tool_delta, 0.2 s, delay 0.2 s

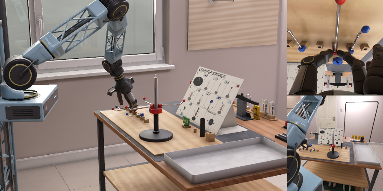R -63 642 2402, 39 91 17, -39 0 92, 8, tips 0 -17 175, 30 116 164, 0 14 178, -30 116 164. Base. Camera 702, 0 24 97, 100 1 0

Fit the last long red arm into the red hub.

R490500479500500500492t500518492i500487508m500473486r500487509
